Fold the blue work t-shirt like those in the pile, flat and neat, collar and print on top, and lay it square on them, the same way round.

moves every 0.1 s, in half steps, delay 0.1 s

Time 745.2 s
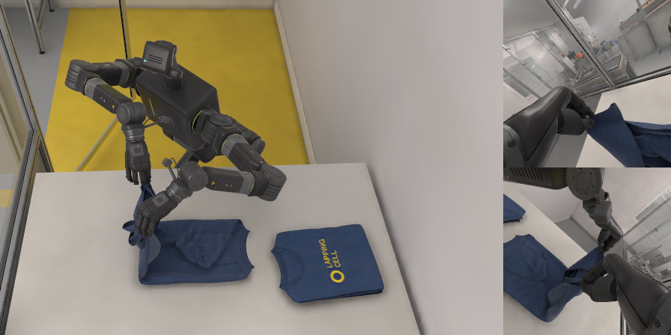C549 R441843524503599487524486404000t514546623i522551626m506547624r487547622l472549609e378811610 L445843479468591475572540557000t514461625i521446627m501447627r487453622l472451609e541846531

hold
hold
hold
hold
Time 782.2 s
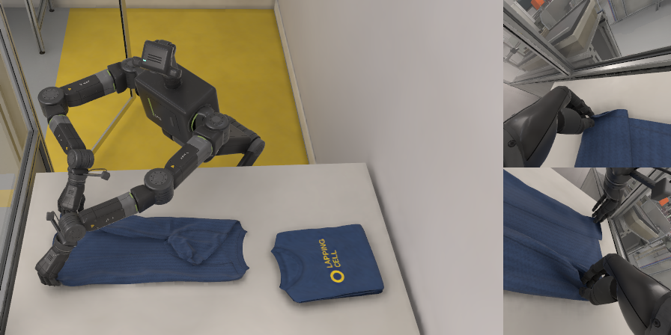C549 R376909532500600500470500405003t515538625i521555626m504557626r487553622l473558609e342859625 L369905469500600499569500573000t514461626i521446627m501447627r487453622l472451609e451856530

Rt500509499i500492498m501493499l500495500
Rt500504498m501493499l500495500
Rt500506498i499495498m500498499
Rt501523493i498487495m500494497
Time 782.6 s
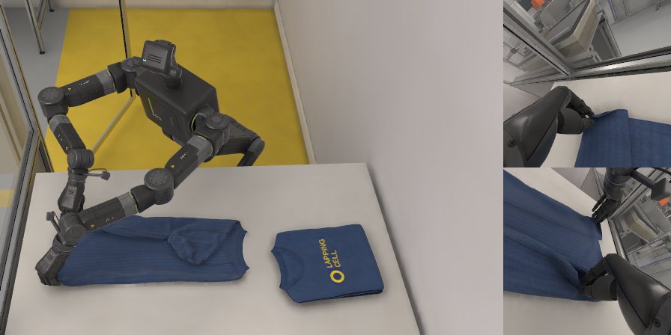C549 R376909532500600500470500405000t515538627i522552626m504552627r487547622l472551609e342859625 L369905469500600499569500573000t514461626i521446627m501447627r487453622l472451609e451856530

Rt503536486i498482492m501491495
Rt505544480i497478490m501488494
hold
Rm501494497
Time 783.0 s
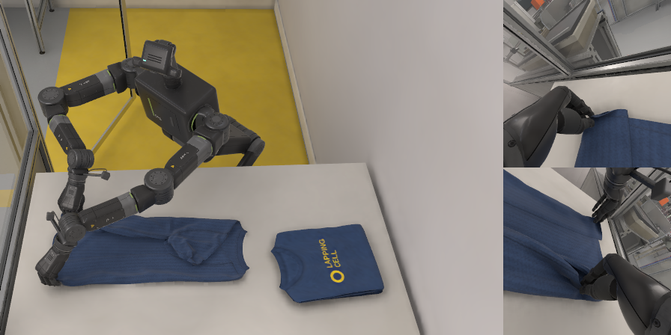C549 R376909533500600500470500405000t514541626i521552626m504546624r487547622l472549609e342859625 L369905469500600499569500573000t514461626i521446627m501447627r487453622l472451609e451856530

hold
Rm502494497
hold
hold
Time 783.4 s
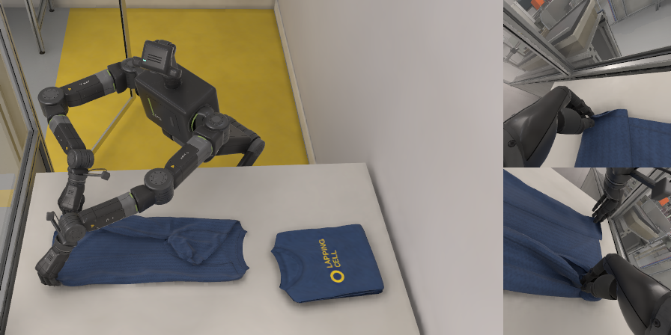C549 R376909532500600500470500405000t514546625i523551626m505545624r487547622l472549609e342859625 L369905469500600499569500573000t514461626i521446627m501447627r487453622l472451609e451856530

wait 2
R501496498
R502492494
R501484488503498500500
R502480484506496499500
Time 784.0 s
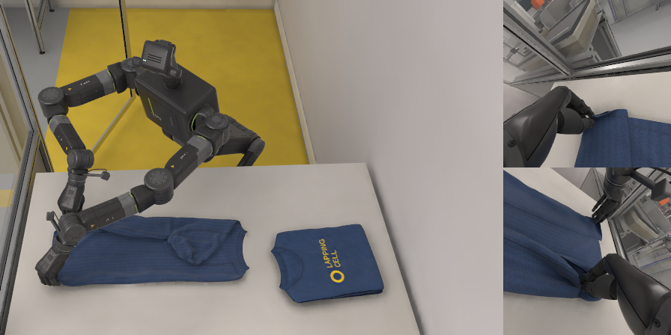C549 R376909532500600500470500405000t515546625i523551626m507545624r487547622l472549609e343858624 L368905469500600499569500573000t514461626i521446627m501447627r487453622l472451609e451856530

R501476481506496499500
R504474481506496499500e515482479
R502472480506496499500e516480477
R502474480504496498500
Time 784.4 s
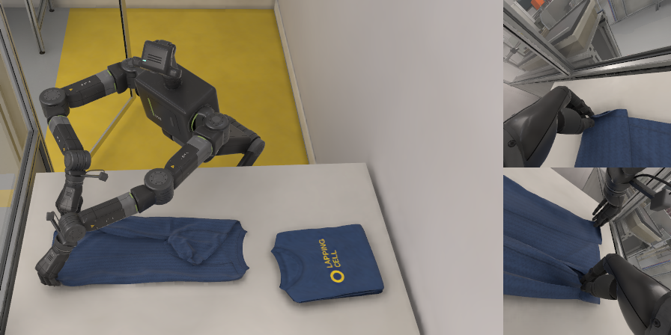C549 R376905528501600504472504404000t515546625i523551626m507545624r487547622l472549609e345856621 L369905469500600499569500573000t514461626i521446627m501447627r487453622l472451609e452856530

R501478481504496498500
R501480486504496498500
R500484490
R502490494
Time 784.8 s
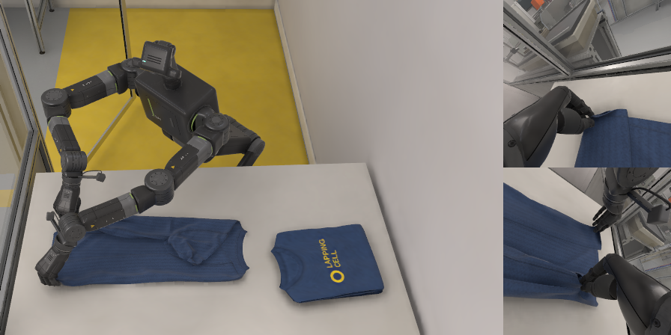C549 R376901524502600507475508403000t515546625i523551626m507545624r487547622l472549609e348853617 L369905469500600499569500572000t514461626i521446627m501447627r487453622l472451609e452856530

R501494498
R500496500500500500500
hold
hold
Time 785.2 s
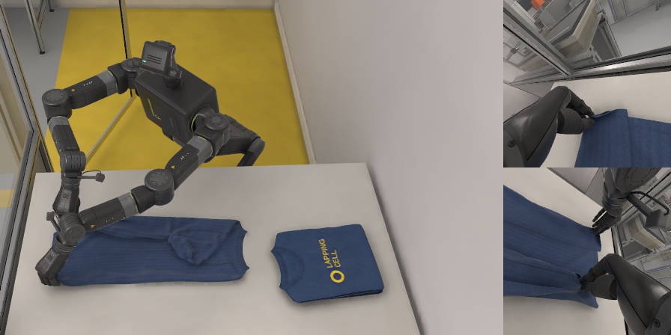C549 R376900523502600508476508403000t515546625i523551626m507545624r487547622l472549609e349852616 L369905469500600499569500573000t514461626i521446627m501447627r487453622l472451609e452856530

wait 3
R502496504500498500500 L504492505
R502494504 L506486505499500502500
R504490505500496500500 L509478504
R505488504500496500500 L514472505
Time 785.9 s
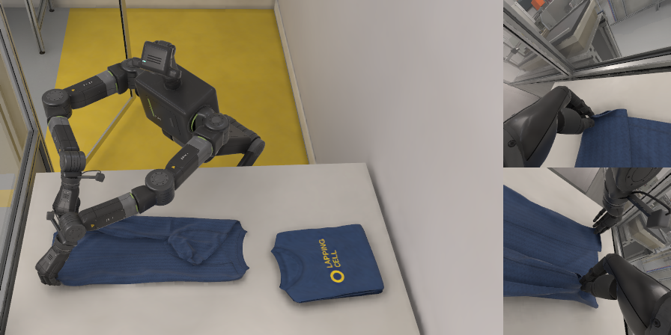C549 R377899523502600508476508403000t515546625i523551626m507545624r487547622l472549609e349852616 L369904469500600499569501573000t514461626i521446627m501447627r487453622l472451609e453856529

R506486505500494500500 L515466506499502502500e520480490
R508486506499494502500 L519462504
R511482508497492500500 L521456505498502503500
R516478509497492500500 L525454506499500504500
